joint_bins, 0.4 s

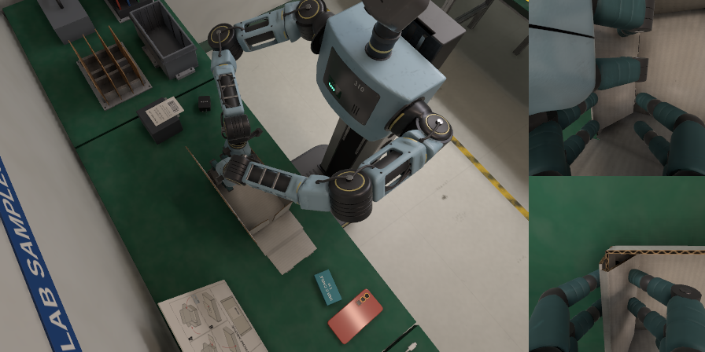R joints 66 36 -82 107 69 -93 -23, 424 -108 49, 1 -5 -100, -4 100 -5, 18, tips 19 -15 129, 19 18 128, -19 18 129, -19 -15 130. L joints 99 10 -119 80 -59 41 146, 495 -76 82, 2 -45 -89, -4 89 -46, 40, tips 18 28 131, 19 -28 131, -19 -28 131, -19 28 131. Torso joints 684. Base. Camera 663 366 1102, -24 -32 -91, -83 56 2

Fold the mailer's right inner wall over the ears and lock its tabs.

124 132 130 127 130 137 124 5 128 128 128 128 128 128 128 128 128 128 128 128 127 128 129 126 129 129 126 91 128 128 128 128 128 128 128 128 128 128 128 128 128 128 128 128
